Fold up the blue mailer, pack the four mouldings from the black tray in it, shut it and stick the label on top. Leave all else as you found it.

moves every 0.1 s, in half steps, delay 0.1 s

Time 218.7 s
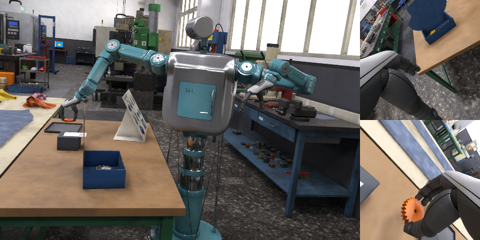C511 R351608732495598517401497490046t514513624i521574625m504574625e406506767 L587555625500600500589500545096t515512623i521396625m504394625e661526681

B519509500
B510505500
hold
hold
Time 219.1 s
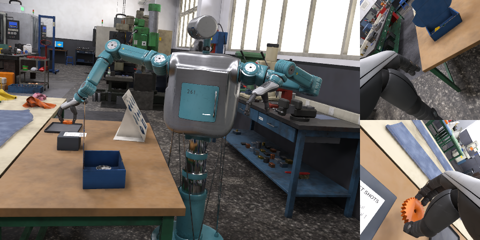C511 R353608722495598517401497490046t514513624i522574625m504574625e408506756 L589555615500600500589500545096t515512623i521396625m504394625e663526671

hold
hold
hold
R536500471500484500500
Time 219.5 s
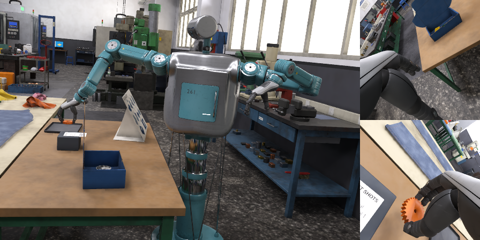C511 R353608723495598517401497490046t514513624i522574625m504574625e408506757 L589555616500600500589500545096t515512623i521396625m504394625e663526671

R572502443500468500500
R589502430500462500500
R589502430500462500500
R589502430500462500500
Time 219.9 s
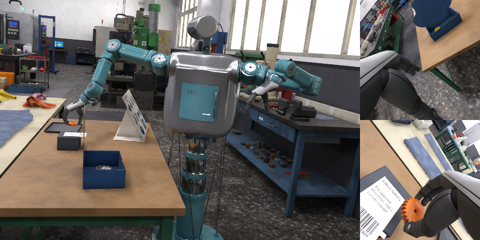C511 R365608713492598516404496472046t514513624i522574625m504574625e408506757 L590555616500600500589500545096t515512623i521396625m504394625e663526671

R589504432500462500500
R587504432500460498500
R587504432500460498500
R587502432498462500500
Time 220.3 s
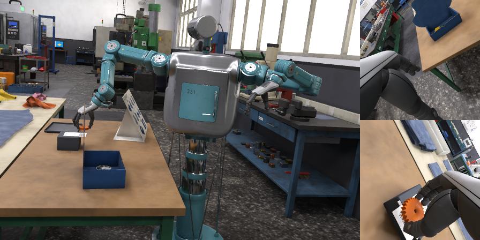C511 R381609700488598513414496449046t514513624i522574625m504574625e407508755 L589555616500600500589500545096t515512623i521396625m504394625e663526671

R587502430498462500500
R578502426500462500500
R567502419500462500500
R556502413500462498500
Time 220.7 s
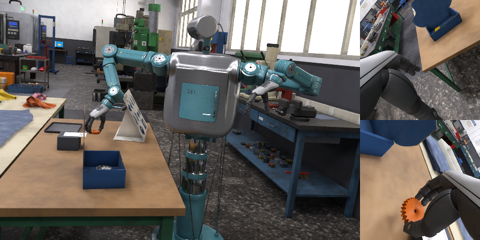C511 R401609683484598509435496424046t514513624i522574625m504574625e404515749 L590555616500600500589500545096t515512623i521396625m504394625e663526671

R545502407500462498500
R532502400500460500500
R523502394498460500500
R517502391498462500500m501495499
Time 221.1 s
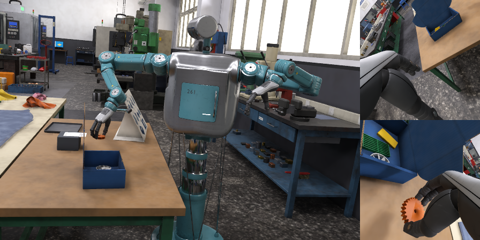C511 R411610663483598505459497409046t514513624i522574625m504574625e402524740 L589555616500600500589500545096t515512623i521396625m504394625e663526671

R516502391500462500500
R513504393500462500500e505536432
R508510396498462500500e508528428
R497524400498460500500
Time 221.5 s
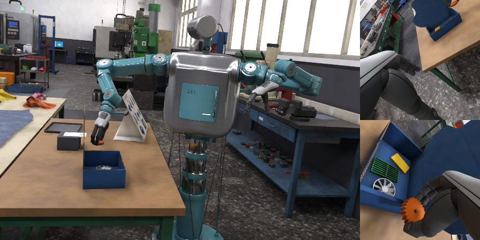C511 R415610640483598500486497401046t514513624i522574625m504574625e402533726 L589555616500600500589500545096t515512623i521396625m504394625e663526671

R488538408500462500500
R484552427498470502500
R485564452498480502500
R490576478
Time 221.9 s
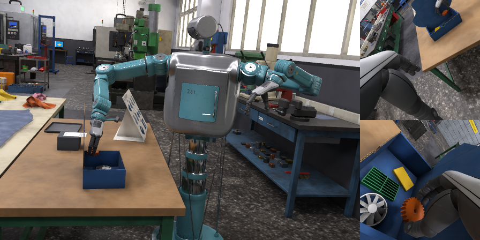C511 R413618620484599495512497401046t514513624i522574625m505574625e406539710 L589555616500600500589500545096t515512623i521396625m504394625e663526671

R495578493500496500500
R498566502
R500544502
R500524502
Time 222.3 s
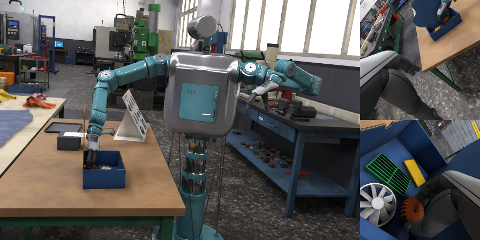C511 R412633617484599494517497402046t514513624i522574625m505574625e411547703 L589555616500600500589500545096t515512623i521396625m504394625e663526671

hold
hold
Rt502515498i499490498m500496499
Rt500505500i500497500m500499500
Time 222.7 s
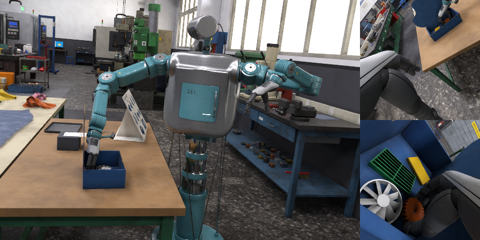C511 R412636617484598494517497402046t514513624i522574625m505574625e412548702 L589555616500600500589500545096t515512623i521396625m504394625e663526671

Rt500499500i500501500m500501500
Rt500498500i500501500m500501500
Rt500498500i500501500m500502500
Rt500498500i500502500m500502500
Rt500495500i500507500m500507500
Rt501493500i500509500m500508500
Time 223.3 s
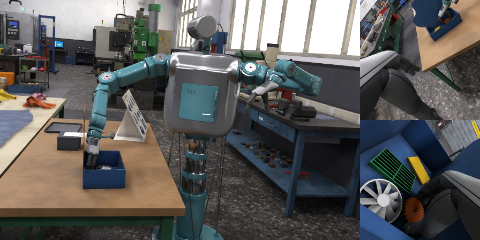C511 R412636617484598494517497401050t514511624i522577626m504576625e412548702 L590555616500600500589500545096t515512623i521396625m504394625e663526671

Rt501493500i499507500m500507500
hold
R500494500t501497500 L499500496498502500500t500497501i500503501m500503500
R502456500 L488502477491514502500t500492501i500509501m500508500
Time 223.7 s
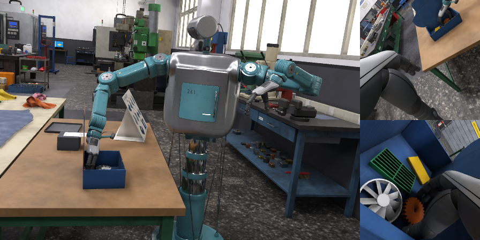C511 R412636617484598494517497401065t515505624i521585626m504585625e412548703 L589555616500600500589500545096t515512623i521396625m504394625e663526671

R504412501t500502500 L478502457483526503500t500488501i500511500m500512500
R508392502t500505500 L472502446479534502500t499488500i500510499m500512500
R512392500500498502500t500503500i500498500m500497500e477446526 L472504446479534502500t499489500i500509499m500512500
R529402498499492506500t500505500i500496500m500495500 L472504446479534504500t500488500i500512500m500512500
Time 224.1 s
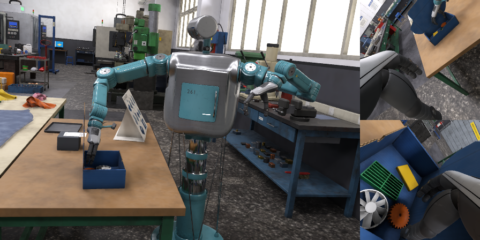C511 R413621617483598494517496401065t515505624i521586626m504585625e407541708 L586555608497599490595505530079t516500624i521408625m504405625e658533664

R549412498496486507500t500505500m500495500 L474504444479534504500t500493500i500506500m500512500
R570422496496480511500t500505500i500496500 L474504444479534504500t500495500i500506500m500505500
R579426493495476515500t500505500i500497500m500498500 L472504444477534504500t500496500m500504500
R583428492495474517500t500503500 L472504444477532504500t500496500i500503500
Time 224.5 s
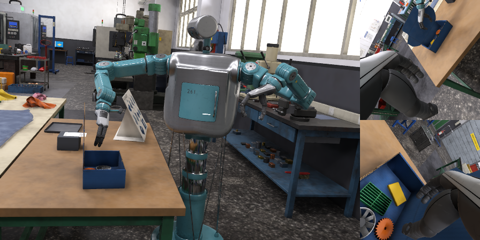C511 R422601617478597489526495404055t515511624i521582626m504580625e405534711 L580556595490597477599511504057t515490624i521418625m504419625e649540654

R583428492495474517500t500510499i500494499m500496499 L474504444477532502500t500498500i500502500
R582428488495474517500t500501500i500498500m500499500 L474504444477534502500t501490499i500507499m500504499
R578428485495474517500i500501500m500501500e510480459 L474504444479534502500t500498500i500501500m500501500
R575428480495474515500e513476454 L474504444479534504500i500499500m500499500
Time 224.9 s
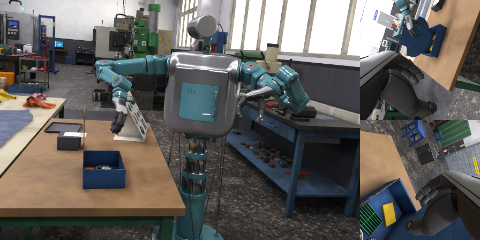C511 R439586614468593480545496411044t516517624i521577625m504577625e405531706 L574557583481592465597512477049t515485624i521422625m504421625e639543646

R573426474495474515500e516476448 L474504444477532504500t500504500
R566424466495474515500 L475504442477532504500t500502500m500499500
R563422461495474515500 L476504446479530502500
R558420456495476515500 L484502466485520501500
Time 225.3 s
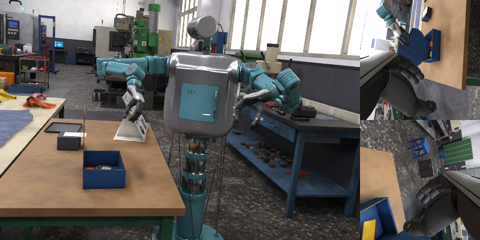C511 R454570609462588470561499421050t515514624i521579625m504579625e409526695 L568557570468585458588509453050t515485624i521421625m504421625e626542637

R556422454495476517500
R558420454495476517500
R558420454495476515500
R554422452495476515500e544452452
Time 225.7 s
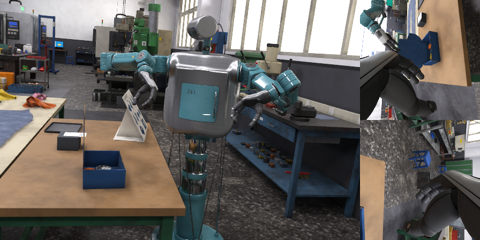C511 R467553599458581459574504433050t515514624i521579625m504579625e416519683 L565557566464582456583506444050t515486624i521421625m504421625e621540634

R554422452493474515500
R556420454493474515500
R556422454493476515500
R554422452493476517500
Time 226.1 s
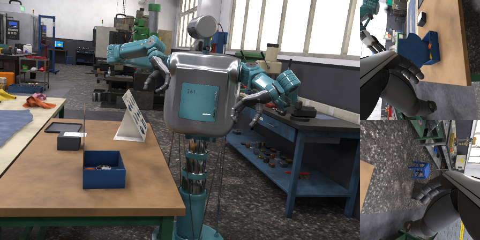C511 R478535588458575448585511448050t515514624i521579625m504579625e427509672 L566557566464582455583506445050t515486624i521421625m504421625e621540634

R551426457495478515500
R534452474496486509500
hold
hold
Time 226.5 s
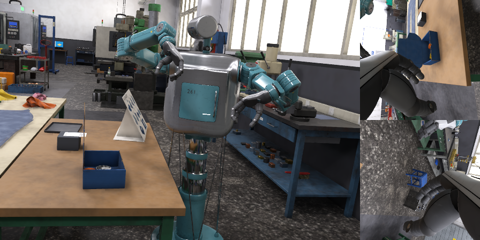C511 R488522580459569440590518460050t515514624i521579625m504579625e439502665 L566558566464582455583506445050t515486624i521421625m504421625e621540634

hold
hold
hold
hold
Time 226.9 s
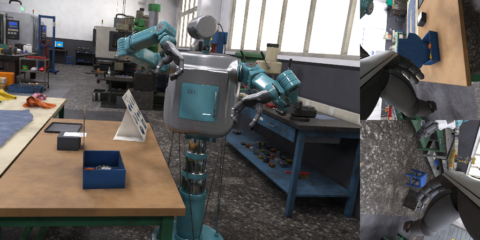C511 R489521579459568439590518460050t515514624i521579625m504579625e439502665 L566557566464582455583506445050t515486624i521421625m504421625e621540634

hold
L502500500
L502500500
hold
hold
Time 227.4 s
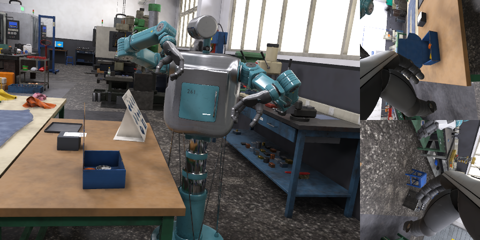C511 R489521579459568439590518460050t515514624i521579625m504579625e439502665 L566557566464582455583506445050t515486624i521421625m504421625e622540634

B500501498
B501504492
B504509483
B507514473
B509519464
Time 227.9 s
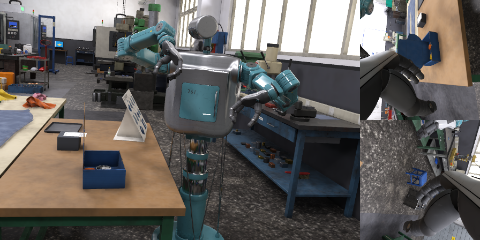C511 R486521580458568440589518458050t515514624i521579625m504579625e439502667 L563557565463582456582506443050t515486624i521421625m504421625e621540631

B511524456
B513528449
B515531442
B517533436
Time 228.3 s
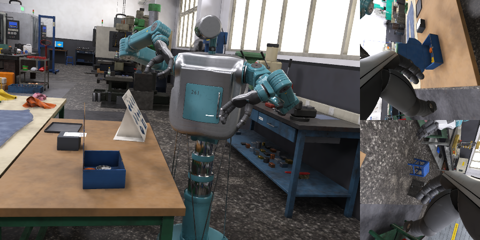C511 R476521581450568446583518447050t515514624i521579625m504579625e441502673 L551557556458582461573506432050t515486624i521421625m504421625e616540614

B518536431
B520539426
B521540423
B521541421
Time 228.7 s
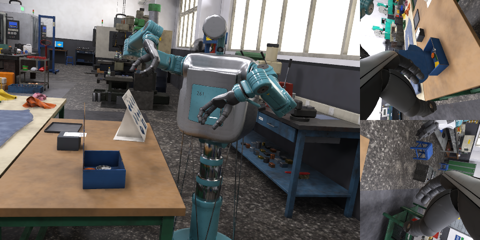C511 R460521585440568458570518431050t515514624i521579625m504579625e445502683 L528557545451582471558506419050t515486624i521421625m504421625e604540588

B521542420
B522542419
B522541420
B521540423
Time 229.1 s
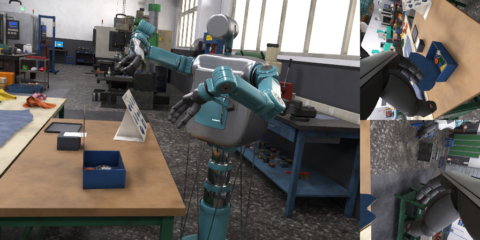C511 R443521594432568473551518416050t515514624i521579625m504579625e452502693 L499557539445582484536506407050t515486624i521421625m504421625e584540562

B520539426
B518537430
B517534435
B515531441
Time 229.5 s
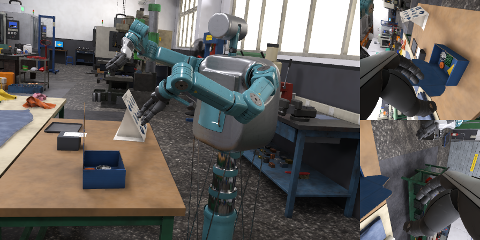C511 R430521605428568490531518407050t515514624i521579625m504579625e461502700 L471558539443582497514506401050t515486624i521421625m504421625e559540543

B514527447
B512523455
B509520463
B506515472
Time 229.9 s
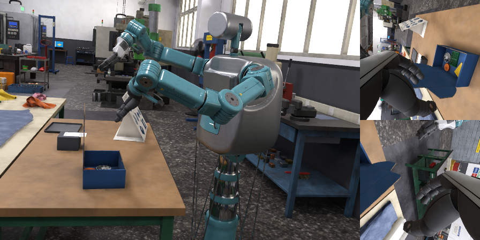C511 R422521616427568502515518403050t515514624i521579625m504579625e467502704 L452558544443582506498506400050t515486624i521421625m504421625e539540533

L501498501500500500500 B504510481
B502505490
hold
hold
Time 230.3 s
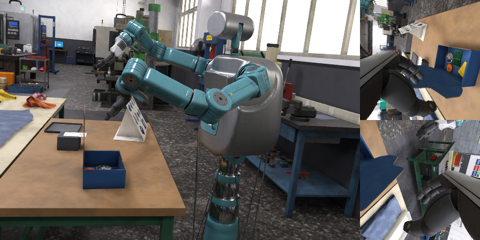C511 R419521620427568506509518402050t515514624i521579625m504579625e471502705 L445557546444582510492506401050t515486624i521421625m504421625e531540530

hold
hold
hold
E507501
E527504
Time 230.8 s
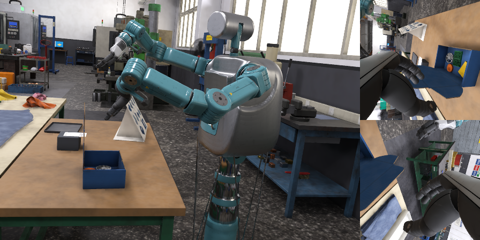C511 R419521620427568506509518402050t515514624i521579625m504579625e471502705 L445557546444582510491506401050t515486624i521421625m504421625e531540530

E558508
E591513
E619517
E637519
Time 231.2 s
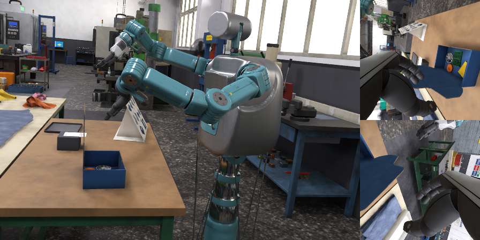C511 R419521620427568506509518402050t515514624i521579625m504579625e471502705 L445557546444582510491506401050t515486624i521421625m504421625e531540530

E644520
E639519
E622517
E594513
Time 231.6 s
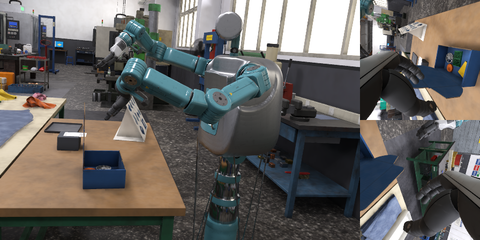C511 R419521620427568506509518402050t515514624i521579625m504579625e471502705 L445557546444582510491506401050t515486624i521421625m504421625e531540530

E559509
hold
hold
hold
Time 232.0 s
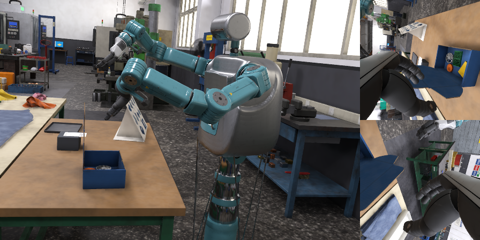C511 R419521620427568506509518402050t515514624i521579625m504579625e471502705 L445557546444582510491506401050t515486624i521421625m504421625e531540530

hold
hold
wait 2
R500506500e497514497 L500506500e497510503
R498518499e491538493 L500518500e494528507
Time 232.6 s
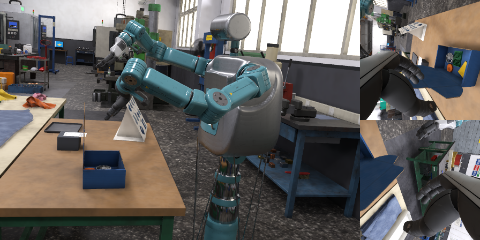C511 R419521620427568506509518402050t515514624i521579625m504579625e471502705 L445557546444582510491506401050t515486624i521421625m504421625e531540530

R498534499e488558492 L498534501e492546506
R498546499e488568492 L498546501e493556504
R498552499e487570494 L498552499e493558502
R498546499e487562494 L501546498e494554500
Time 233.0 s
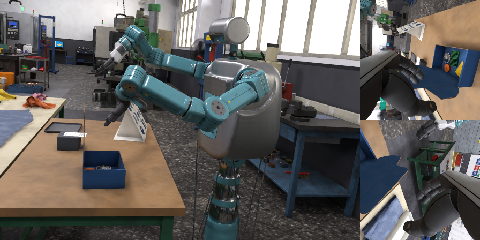C511 R419528620427568506509518402050t515514624i521579625m504579625e468513704 L445564547444582510491506401050t515486624i521421625m504421625e530549531

R500542500e489556495 L500542500e494550498
R500540500e489554495 L500540500501500498500e494548498
R500538500501500498500e489550495 L500538500e494548498
R500540500e489550495 L500538500e495550496
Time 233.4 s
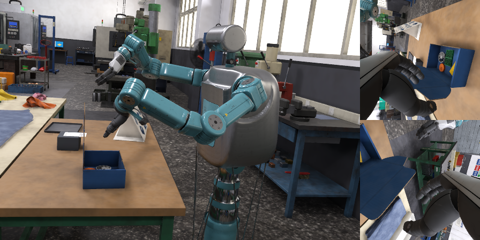C511 R419537620427568506509518402050t515514624i521579625m504579625e466526703 L445574546444582510491506401050t515486624i521421625m504421625e529560531

R501540498e489552495 L500540500e495552496
R500544500e487558496 L500544500e497554497
R500540500e487554496 L500540500e495552496
R500540500e487554494 L500540500e495552495
